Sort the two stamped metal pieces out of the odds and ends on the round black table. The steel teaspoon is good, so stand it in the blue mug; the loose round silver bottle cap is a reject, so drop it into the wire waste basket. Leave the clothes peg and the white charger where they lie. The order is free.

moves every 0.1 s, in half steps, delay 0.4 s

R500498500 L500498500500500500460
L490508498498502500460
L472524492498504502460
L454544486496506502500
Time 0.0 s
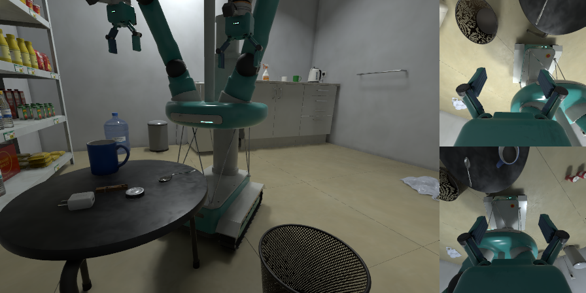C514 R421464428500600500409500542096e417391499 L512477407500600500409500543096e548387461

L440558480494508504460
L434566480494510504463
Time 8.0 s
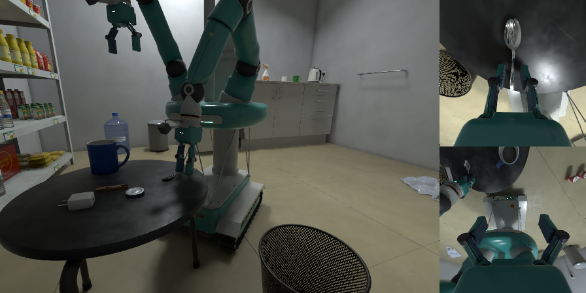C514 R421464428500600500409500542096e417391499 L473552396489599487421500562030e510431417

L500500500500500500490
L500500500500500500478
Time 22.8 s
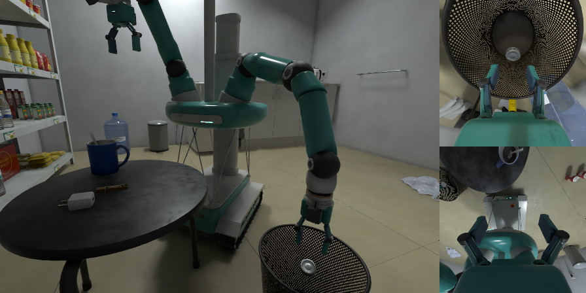C514 R421464428500600500409500542096e417391499 L565596369500600500581500442060e560482414

L496434512
L494414518
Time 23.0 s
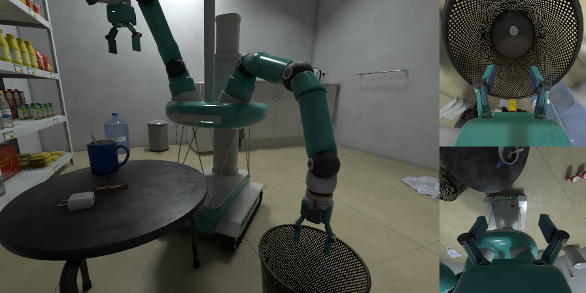C514 R421464428500600500409500542096e417391499 L565596369500600500581500442065e560482414

L496414520500500500500
L496430516
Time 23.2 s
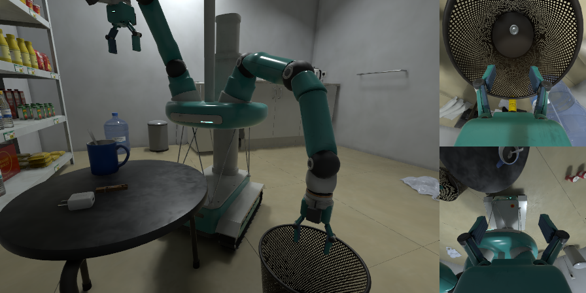C514 R421464428500600500409500542096e417391499 L565595369500600500581500442065e560481414

L498458510
L500482504
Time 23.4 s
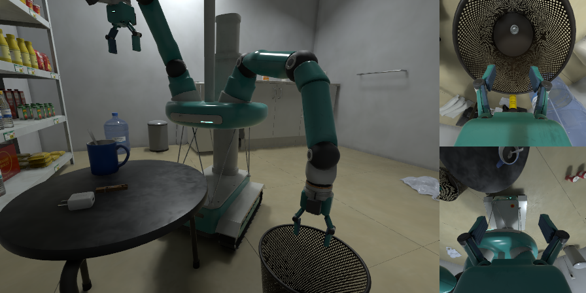C514 R421464428500600500409500542096e417391499 L564588371500600500581500442065e561472413

hold
hold
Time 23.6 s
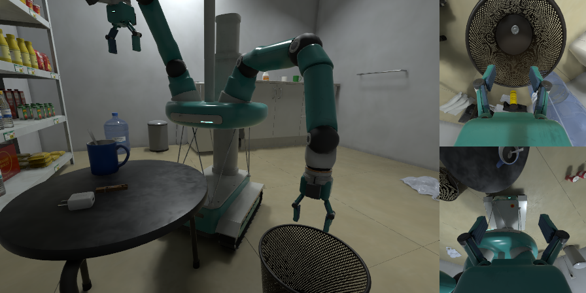C514 R421464428500600500409500542096e417391499 L564579373500600499581499442065e563461414

hold
hold
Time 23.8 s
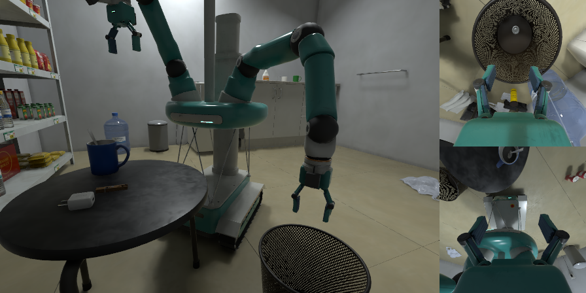C514 R421464428500600500409500542096e417391499 L563574374500600499581499442065e563456414

hold
hold
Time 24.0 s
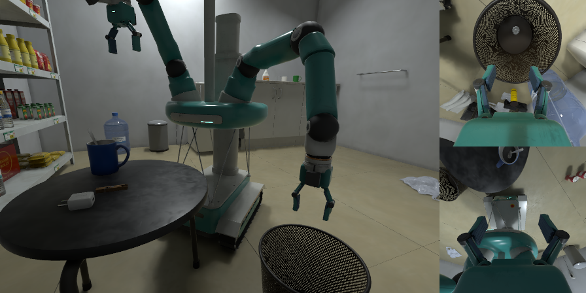C514 R421464428500600500409500542096e417391499 L563574374500600500581500442065e563456414

hold
hold
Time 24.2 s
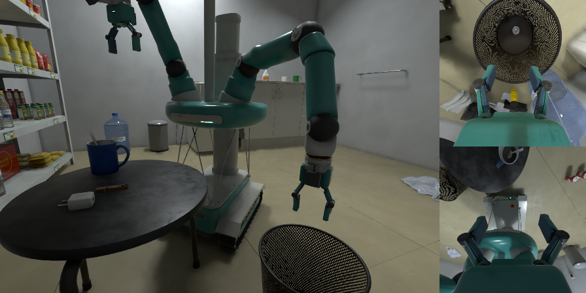C514 R421464428500600500409500542096e417391499 L563574374500600500581500442065e563456414

hold
hold
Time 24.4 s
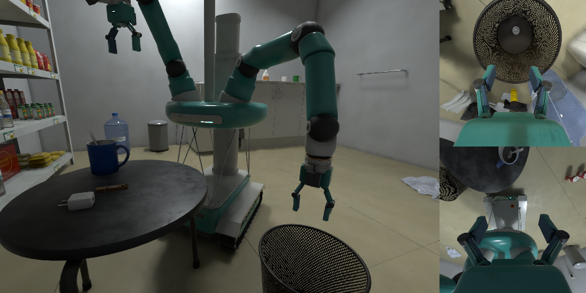C514 R421464428500600500409500542096e417391499 L563574374500600500581500442065e563456414

hold
hold
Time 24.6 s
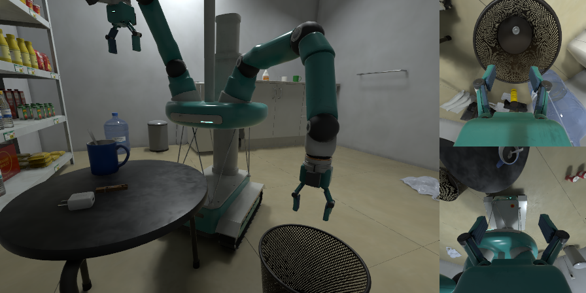C514 R421464428500600500409500542096e417391499 L563574374500600500581500442065e563456414

done
